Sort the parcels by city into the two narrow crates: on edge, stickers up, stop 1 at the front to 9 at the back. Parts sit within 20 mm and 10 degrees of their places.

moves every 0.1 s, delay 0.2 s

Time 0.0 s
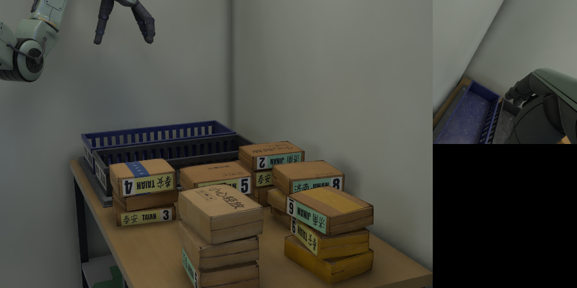C516 R435541655500600500597500524115t519487648i527625649m505626650r484626645e383547590

hold
Rt500498500i500503499m500501500
Rt500490496i500512494m500507496r500503498
Rt499481490i500519489m500514491r500512493
Rt500475484i500523483m500523484r500522485
Rt501479483i500519482m500522483r500523483
Rt503487488m500512488r500514488
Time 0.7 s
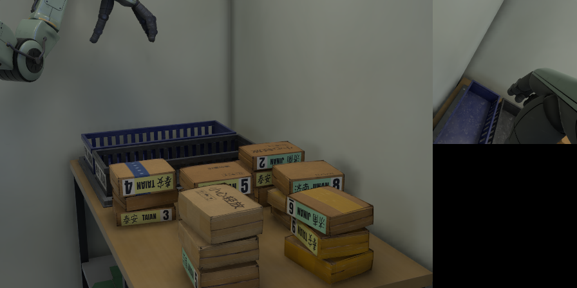C516 R435541655500600500597500524115t519468638i527643639m505640641r484638638e383547590

Rt501495493i500506493m500507492r500507493
Rt499499497r500505495
Rt498501500i500501500m500502499r500503497
R502500500499498500500i500499501
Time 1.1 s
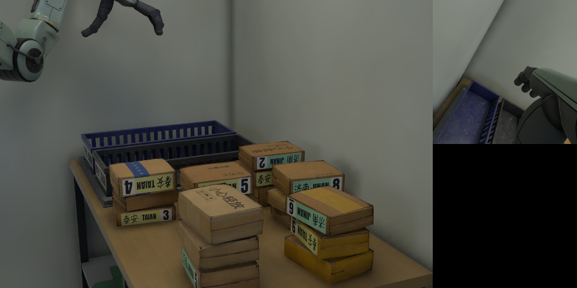C516 R435541655500600500597500524115t521456626i527655626m505655627r484654625e383547590

R505500502498495499500i500499501
R508503501496489498500
R509508498493483498500
R506518490491478497500
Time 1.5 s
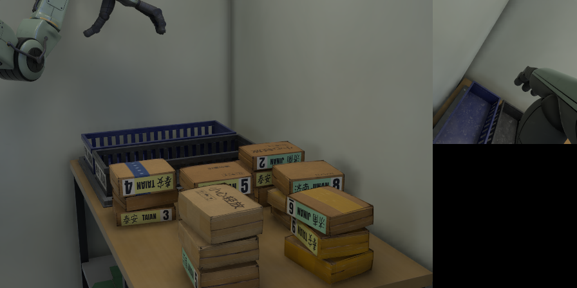C516 R438542655503600495593499536115t519457626i527654627m505655628r484655623e384547589

R500529481491476495500
R491536471491476494500
R483538462492477494500
R478536457493479494500
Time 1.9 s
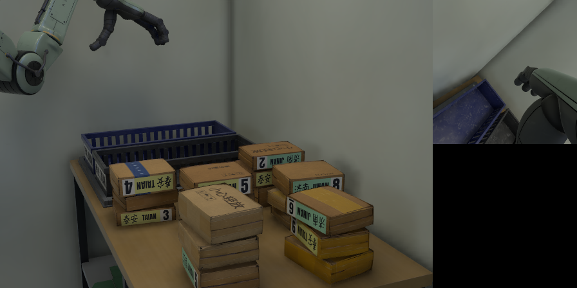C516 R438553647513598485577500564115t519457626i527654627m505655628r484655623e383558579

R476532456494482494500
R474529455495484495500
R477524460496487496500
R481518469497490497500
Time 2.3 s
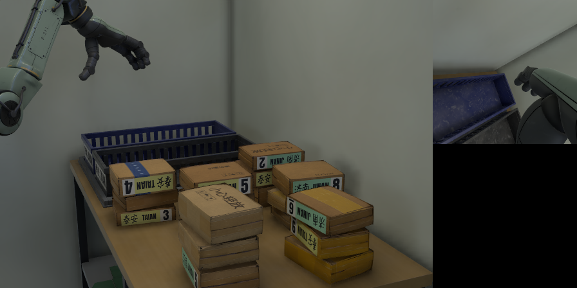C516 R427569625529594483552499585115t519457626i527654627m505655628r484655623e373575558

R488511482498494499500
R496505493
R500501499
hold
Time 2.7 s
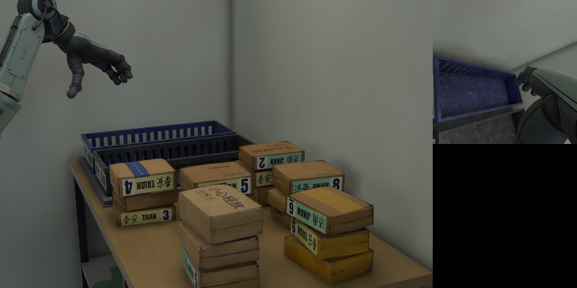C516 R423573618532593484545500589115t519457626i527654627m505655628r484655623e368581547

hold
B503500504
B511500516
B522501530
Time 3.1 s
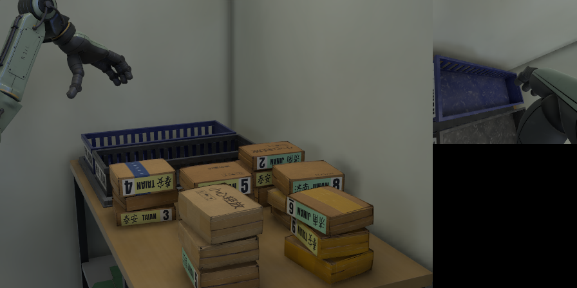C516 R423573618532593484545500589115t519457626i527654627m505655628r484655623e368581548

R502501502 B532501543
R502502502 B537502549
R500501501 B538502552
B536502548
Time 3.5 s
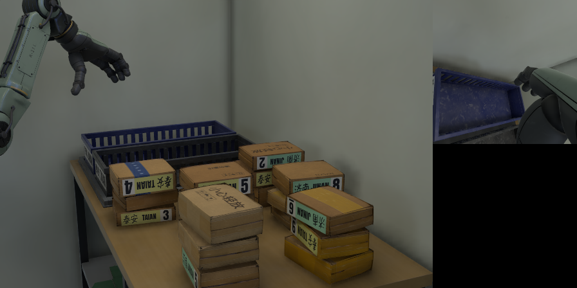C516 R421573635534593488532500595115t519457626i527654627m505655628r484655623e376581556

B531501540
B522501529
B511500515
R500499498
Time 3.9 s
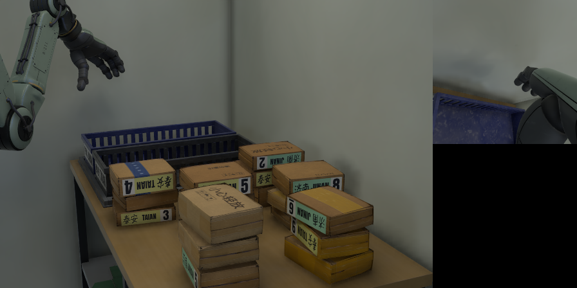C516 R418573649535593492522500598115t519457626i527654627m505655628r484655623e382581565

hold
hold
hold
R502501500
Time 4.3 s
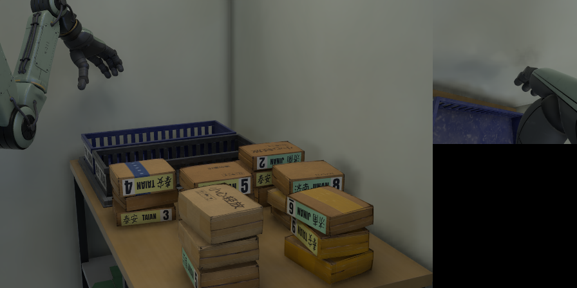C516 R418572648535593492522500598115t519457626i527654627m505655628r484655623e383581566

R508500496500502501500r500498503
R516499490501504502500t500503502i500498501m500499500r500494506
R531499481502508504500t500501501m500499502r500499501
R545500474502512506500t500505504i500495505m500495505r500497502
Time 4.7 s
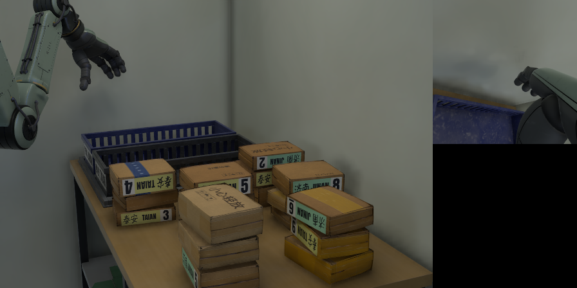C516 R422573646533594492524500597115t519458627i527654627m505655628r484653626e384581565

R552500470503513507500t500504505r500495504
R554499468503514507500i500496504m500494505r500495505
R554499468503514507500t500504505i500496504m500495504
R554499468504515506500t500503501i500498501m500499500r500499501
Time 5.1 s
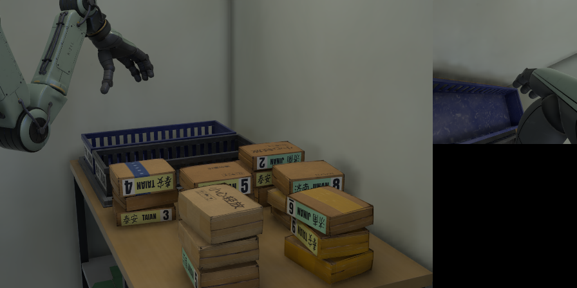C516 R443573634521597490543500590115t519463632i527649632m505649633r484648630e393581562

R554500467504515505500t501500500i500499501m500499501
R554500467505514505500t500501501i500499501
R554500467505514505500t500504502i500496502m500498501
R555499467505514505500t499501501i500499501m500499501
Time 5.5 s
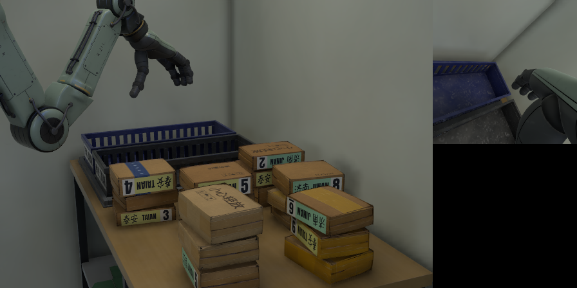C516 R470573618508600494564499577115t520465635i527646635m505647635r484647631e405579558

R554499468506514505500t500502502i500498501
R554500467506514504500t500498500i500501500
R554503467506514503500t500500499i500499500
R553508467506515503500t500498499i500501500
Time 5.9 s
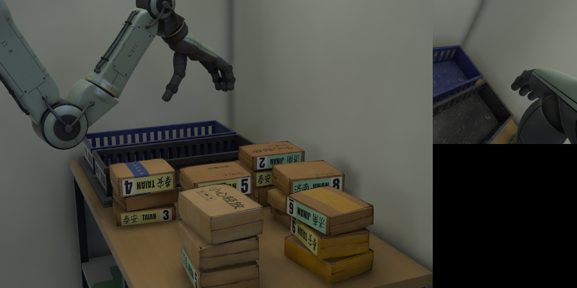C516 R491573606500600501577499564115t520467636i527644636m505646636r484647631e417575553

R553520467507515503500
R553532467507514502500t500499500
R551539468506513501500t500500499
R546540471506513501500t500500499
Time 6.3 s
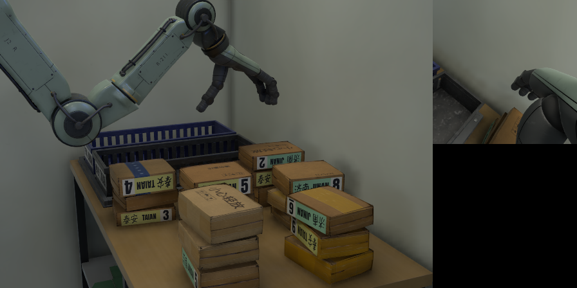C516 R515581592495599512589499545115t520466636i527646635m505646636r484647631e426573545

R533531480505510500500t500501500
R520520488503506499500
R509509495
R502502500
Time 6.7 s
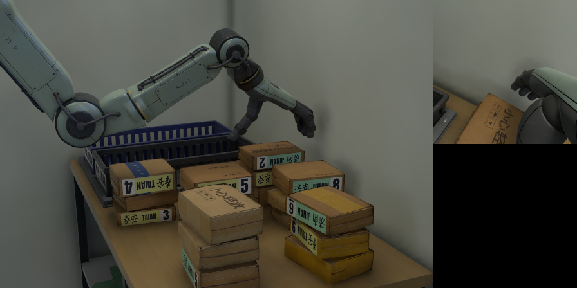C516 R532595582494598521595499531115t520466635i527645636m505646636r484647631e429571541

hold
hold
R499504502
R499509503
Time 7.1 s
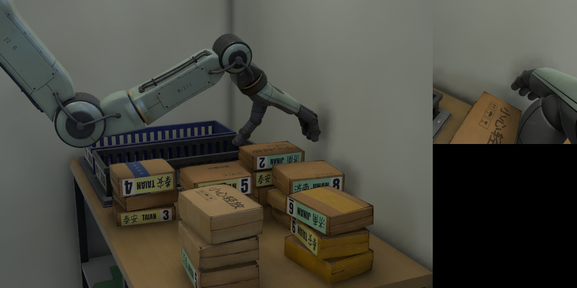C516 R532595582495598520595498531115t520466635i527645636m505646636r484647631e429571540

R499515504500501500500
R498518504
R498516503
R498510502
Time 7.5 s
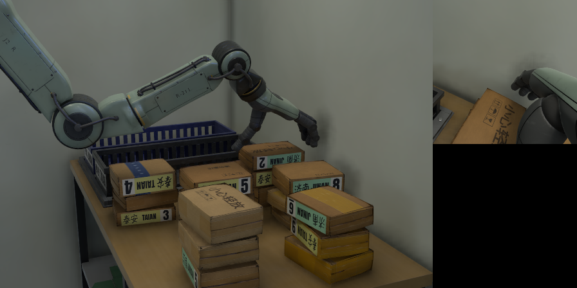C516 R531602584495598520595498530115t520466635i527645636m505646636r484647631e427573541

R499505501
hold
hold
Ri500497502m500499501r500498502
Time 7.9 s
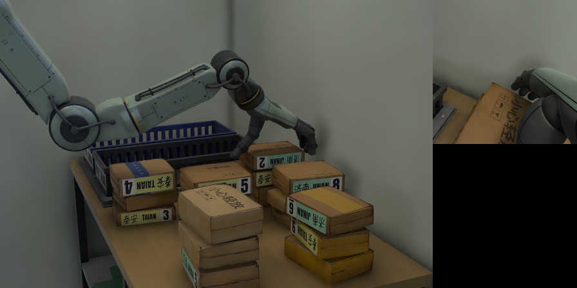C516 R531604584496598520595498530115t520466635i527645636m505646636r484647631e426573541

Rt500504502i500494504m500495504r500495504
Ri500495504r500495504
Rt500503502i500495504m500495504r500494504
Ri500496504m500495504r500495504
Ri500495504m500495504r500495504
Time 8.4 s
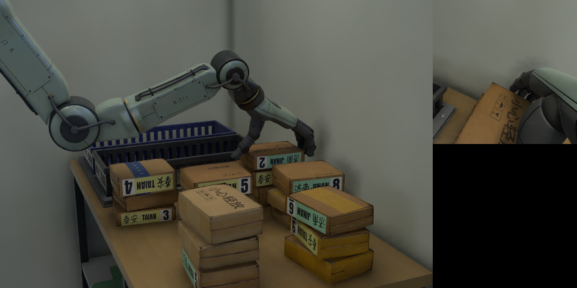C516 R531604584496598520595498530115t520470637i527639641m505640641r484640637e426573541

Rt500501500i500493504m500495504r500495503
Rt500503501i500497501m500495503r500494504
Rt500504502m500494503r500495503
Rt500505503m500494503r500495503
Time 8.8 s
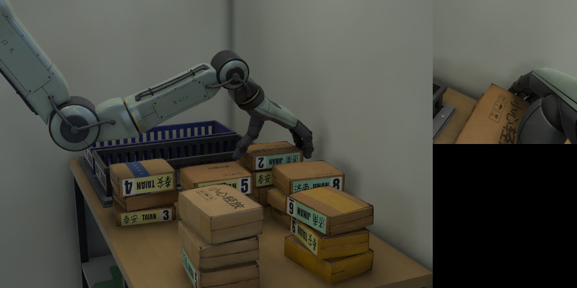C516 R531604584496598520595498530115t520472638i527634644m505635645r484635641e426573541

Rt500504503m500495503r500494503
Rm500501500
Rt500503501i500498501m500499500r500499500
Rt499508502i500494502m500497499r500498501
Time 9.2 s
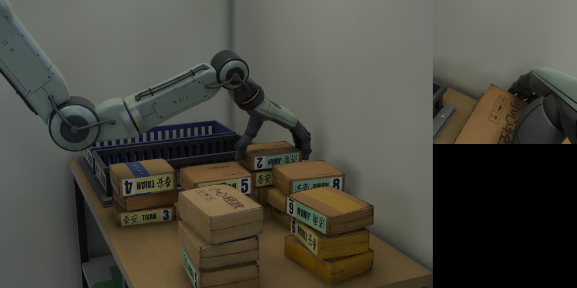C516 R531604584496598520595498530115t520476641i527634644m505631648r484630644e426573541

Rt500513504i500492503m500495501r500497501
hold
Rt499511503i500493503m500494502r500495501
Rt498509502i500492503m500493501
Ri500491503
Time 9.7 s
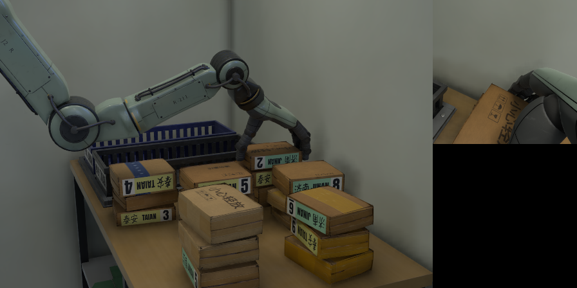C516 R531604584495598520595498530115t521481644i527633644m505631647r484631644e426573541

R501499501
R501494501
R500486500
R501472499497500499500t496507502
R502462497494500498500
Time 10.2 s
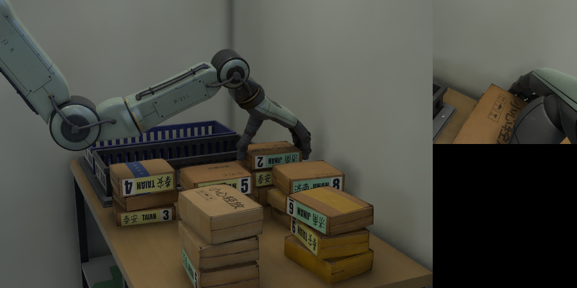C516 R531602585495598520595498530115t521482644i527632645m505630647r484630644e426573541

R504462493487500496500
R506468489479499494500
R508480488474499493500
R509491486471499492500
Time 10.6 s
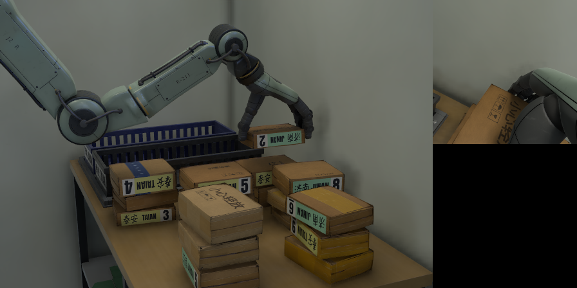C516 R533586581502600501595498531115t520481644i527632645m505630647r484630643e431569545

R509499485470499491500
R509501484470499491500
R509503484469498491500
R509503484469498490500
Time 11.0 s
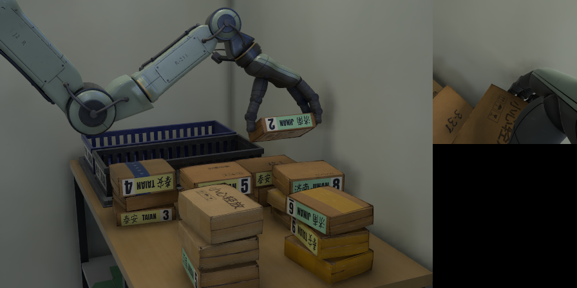C516 R537583573514592464595498532115t520481644i527632645m505630647r484630643e430568552

R509504483469498490500
R509505483470498490500t496507501i500493503m501493502r501495501
R509505482470499490500
R509506482471499490500
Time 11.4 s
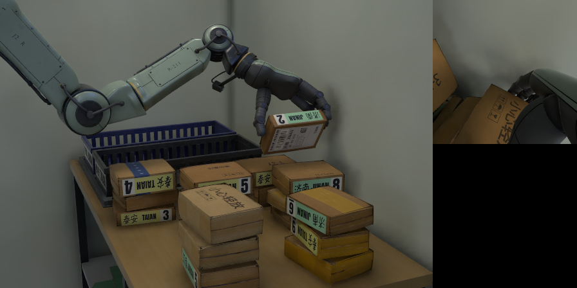C516 R543584563528560425594499535115t520481644i527632645m505630647r484630643e426570555

R508506485475498491500
R506506489481498493500
R503505494489498496500
R500504497495499499500
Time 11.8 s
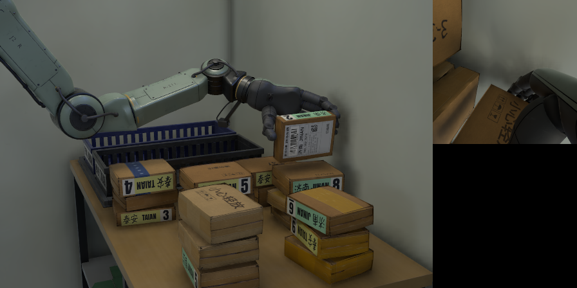C516 R547584556535528411593499536115t520481644i527632645m505630648r484630643e423572555

R500502499
hold
R500500500
hold
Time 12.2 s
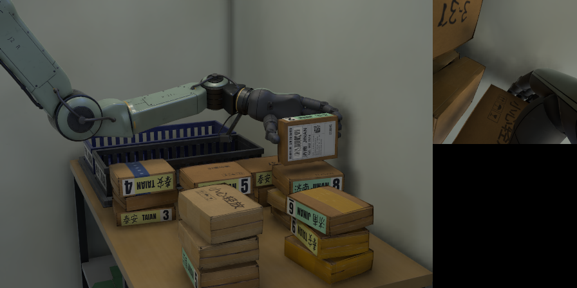C516 R547585555537521409593500537115t520481644i527632645m505630648r484630643e423572555

hold
R500502500t496506500
R500504500
R500507500501500501500
R500509500
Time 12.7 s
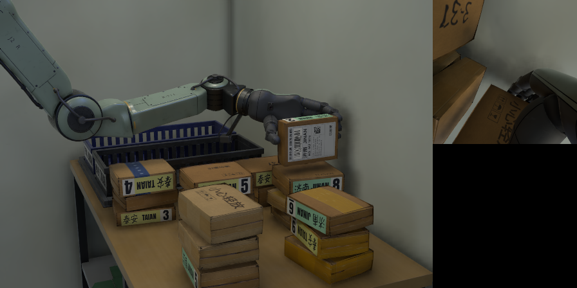C516 R547586555537521409593500537115t519481643i527632645m505630648r484630643e423572555

R500507500501500501500
R500505501501500501500t498505502i500495502m500495501r500496501
Rt499502500i500498500m500498500r500499500
R500499500t500500499i500501500m500501500r500501500
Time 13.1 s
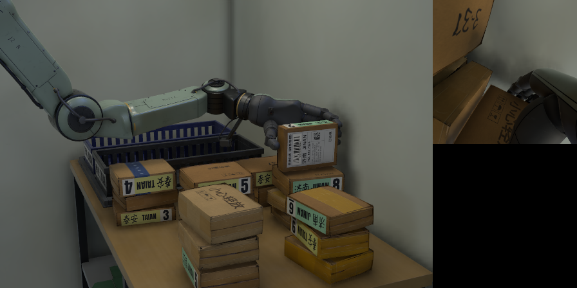C516 R547589555536523410593501537115t519480643i527632645m505630648r484629643e423572555

R499498500t500500499
Rt499500500i500501500m500501500r500501499
R500498500t498499500i500500499m500501499r500501499
Rt504497499i500502498m500503498r500503498
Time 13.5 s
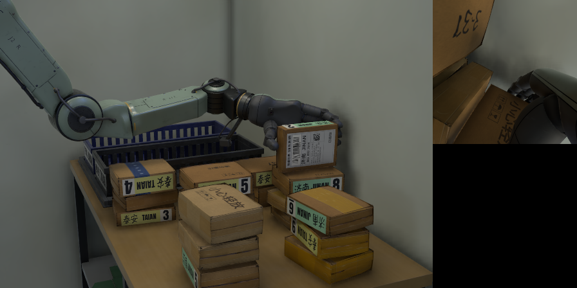C516 R547589555536523410593501537115t520478642i528634645m505632648r484631643e423572555

R500498500t500493496i500508494m500509493r500509494
Rt500488492i500510491m500512490r500507494
Rt497489493i500509492r500511492
Rt499493496i500505496m500507495r500508494
